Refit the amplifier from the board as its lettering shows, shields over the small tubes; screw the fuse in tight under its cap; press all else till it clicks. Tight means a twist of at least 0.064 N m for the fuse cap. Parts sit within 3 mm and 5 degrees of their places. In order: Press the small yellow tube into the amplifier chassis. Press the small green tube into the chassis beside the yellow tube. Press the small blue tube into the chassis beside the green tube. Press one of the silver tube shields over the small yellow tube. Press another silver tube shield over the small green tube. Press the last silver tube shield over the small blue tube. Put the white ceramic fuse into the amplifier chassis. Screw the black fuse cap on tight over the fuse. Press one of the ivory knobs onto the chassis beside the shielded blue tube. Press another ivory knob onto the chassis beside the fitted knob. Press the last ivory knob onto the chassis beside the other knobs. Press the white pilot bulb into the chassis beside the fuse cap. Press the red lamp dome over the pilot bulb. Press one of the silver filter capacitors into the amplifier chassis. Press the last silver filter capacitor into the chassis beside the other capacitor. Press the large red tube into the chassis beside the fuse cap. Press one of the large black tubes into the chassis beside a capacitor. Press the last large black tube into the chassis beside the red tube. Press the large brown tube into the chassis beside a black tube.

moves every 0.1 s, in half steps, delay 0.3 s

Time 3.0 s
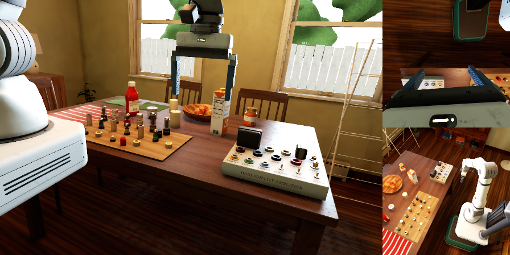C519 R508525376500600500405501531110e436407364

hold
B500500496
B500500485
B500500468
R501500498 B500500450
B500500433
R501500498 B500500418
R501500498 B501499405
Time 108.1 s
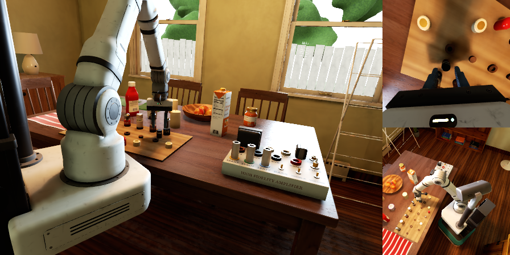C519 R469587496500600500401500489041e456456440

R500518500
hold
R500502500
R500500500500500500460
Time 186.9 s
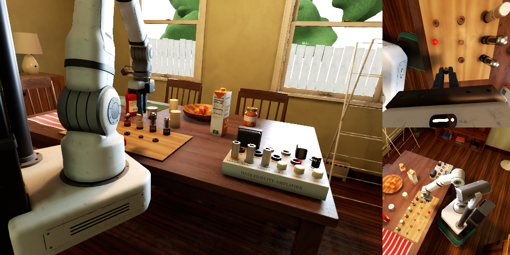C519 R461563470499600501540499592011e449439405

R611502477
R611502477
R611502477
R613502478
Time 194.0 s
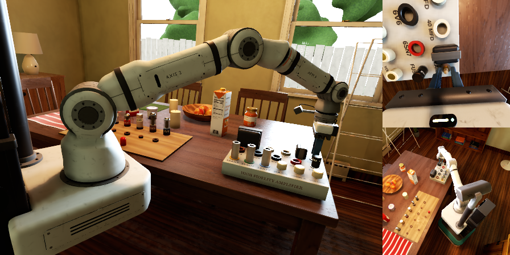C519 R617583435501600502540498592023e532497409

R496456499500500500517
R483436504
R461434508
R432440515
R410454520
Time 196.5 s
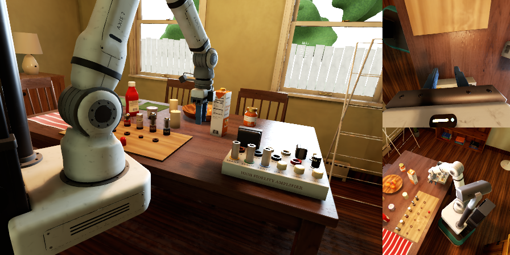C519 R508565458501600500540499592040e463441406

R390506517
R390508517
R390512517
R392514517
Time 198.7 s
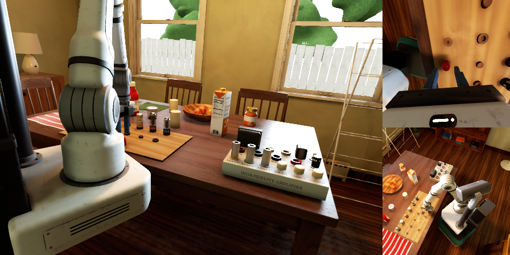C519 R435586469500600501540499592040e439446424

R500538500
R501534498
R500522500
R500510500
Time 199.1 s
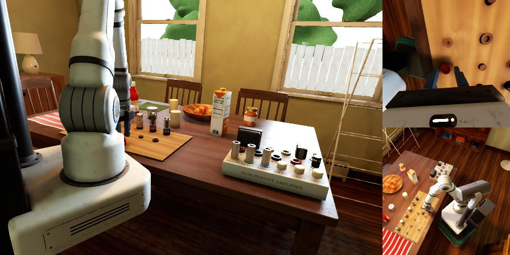C519 R435593469500600501540499592040e439449431

hold
hold
R500500500500500500460
hold
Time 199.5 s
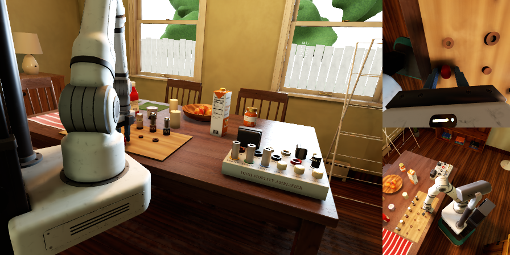C519 R435596469500600501540499592040e438451434

hold
hold
hold
hold
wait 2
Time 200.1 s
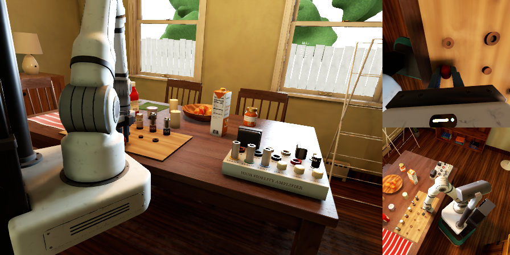C519 R435596469500600501540499592023e438451434

R500480500
R502460499
R513434497
R528418495
R551416493
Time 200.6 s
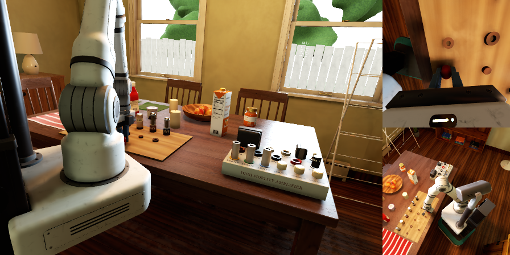C519 R435593469500600501540499592023e439448430

R573426490
R590440488
R601452487
R605464486
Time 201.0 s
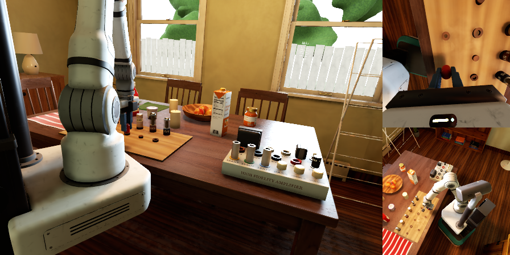C519 R443577468500600501540499592023e444441412

R609474485499500498500
R609480485
R610482483
R611486486
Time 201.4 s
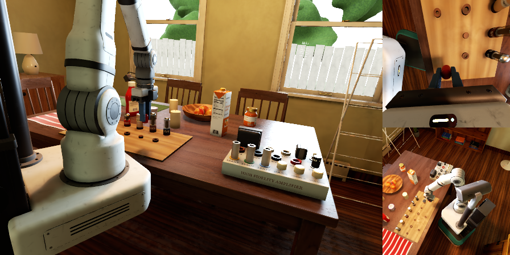C519 R465567465499600501540499592023e450439404

R614490484
R614494484
R612496482
R612498482
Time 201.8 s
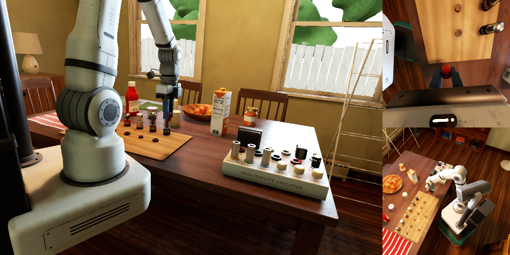C519 R488563461500600501540499592023e457439403

R612500482
R612502482
R612502482
R612502482
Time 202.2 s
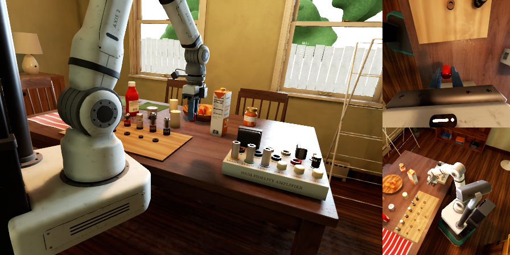C519 R512562457500600501540499592023e467442406

R612502482
R613504480
R613504480
R613504480
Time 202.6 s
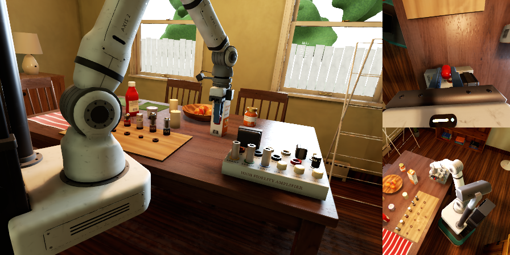C519 R535562453500600500540500592023e479446408

R611504479
R609504477
R609504477
R609506477
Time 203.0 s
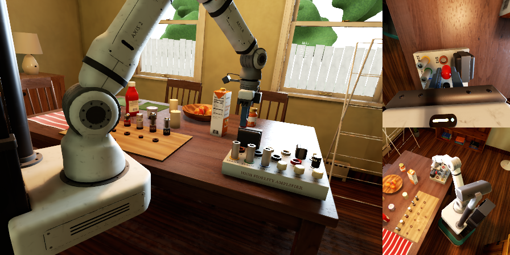C519 R559562448500600500540500592023e494454409

R609508477
R609510477
R607512476
R607516478
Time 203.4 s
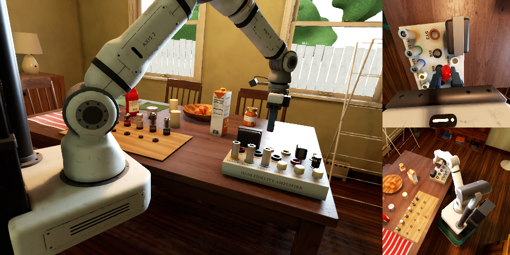C519 R582564443500600500540500592023e508465409

R603522479
R587534481
R566540484
R535538493
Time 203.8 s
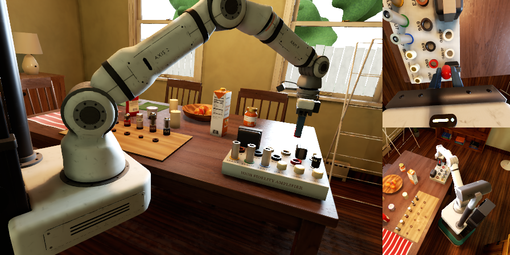C519 R605566438500600500540500592023e524482409

R513530499
R502516501
hold
hold
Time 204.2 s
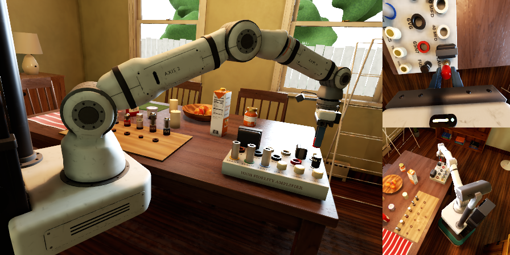C519 R617574435500600500540500592023e531495409

R498500499
hold
hold
hold
hold
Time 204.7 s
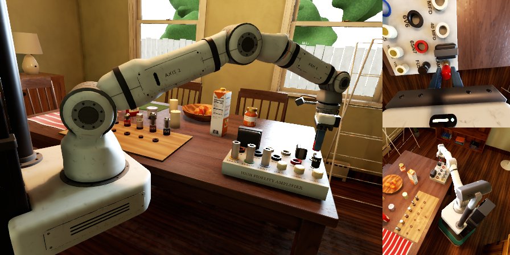C519 R617576435501600500540500592023e531495409

hold
R500504500
R500508500
R500510500
R501508498
R501508498
R500512500
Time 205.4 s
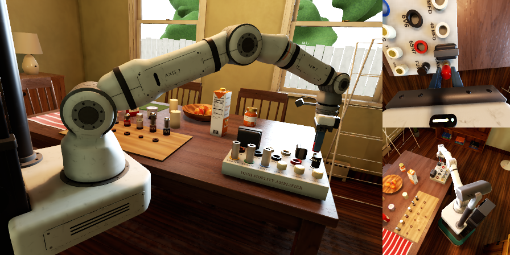C519 R617577435500600500540500592023e531495409

R500514500
R500516500
R500516500
R500516500
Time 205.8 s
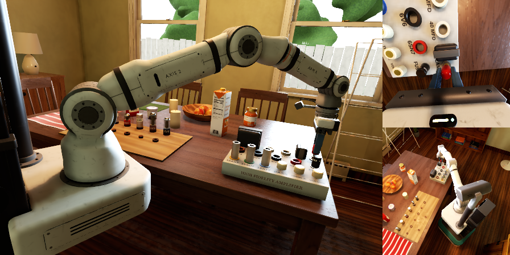C519 R617580435500600500540500592023e531496409

R498516499
R498518499
R500518500
R500518500
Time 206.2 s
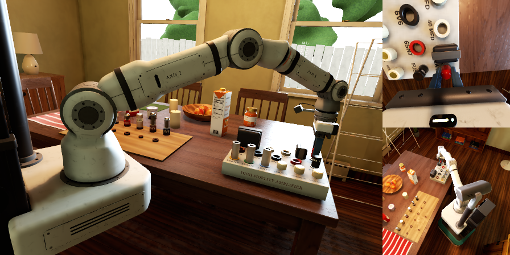C519 R617583435500600500540500592023e532498409

R500522500
hold
R500522500
hold
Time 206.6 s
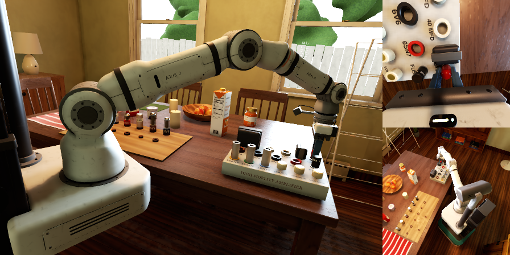C519 R617585435501600500540500592023e532498409

hold
R500508500
R500498500
R500496500
hold
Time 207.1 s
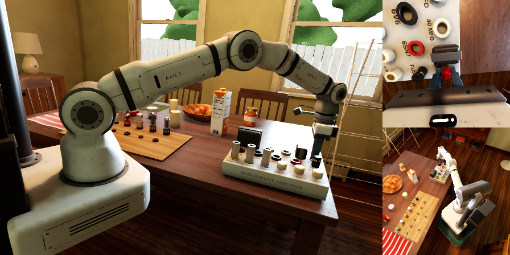C519 R617585435501600500540500592023e532499409

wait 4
R500498500500500500512
hold
hold
R498502499
hold
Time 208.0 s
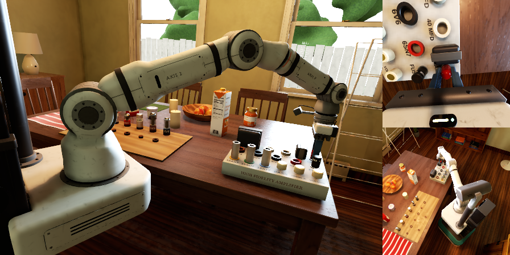C519 R617584435501600500540500592029e532498409

hold
hold
R500486500
R500472500
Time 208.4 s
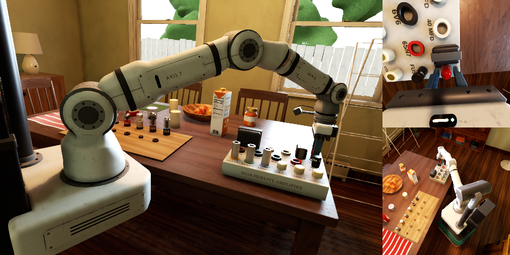C519 R617584435501600500540500592035e532498409

R500458500
R496452501500500500513
R477446509
R453444521
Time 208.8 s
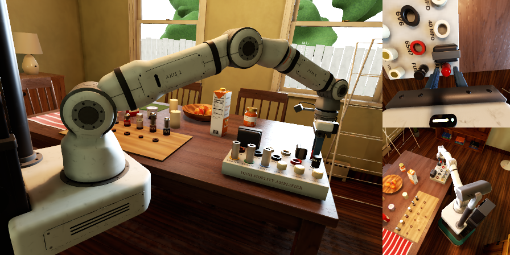C519 R617579435500600500540500592035e531496409

R429454535500496500500
R412468543
R404480545500496500500
R401486547500494500500
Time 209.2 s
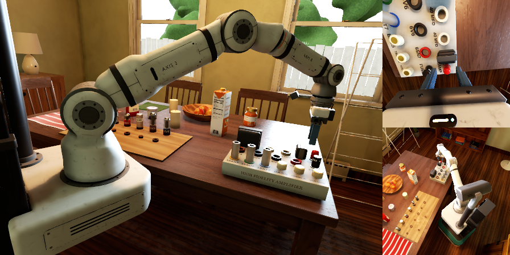C519 R608569440501600500539500592048e524483410

R401492547499492502500
R401494547499494502500
R401496547500494500500
R401498547500492500500
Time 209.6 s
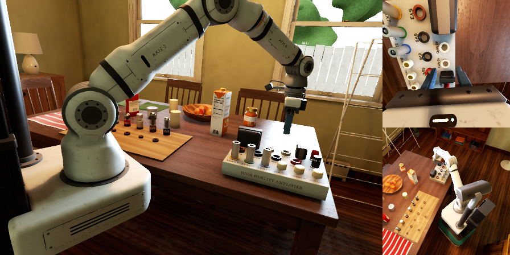C519 R588566450501600500535500594048e510469413

R401498547499492502500
R403500547499494502500
R401500547500492500500
R401498547502492501500
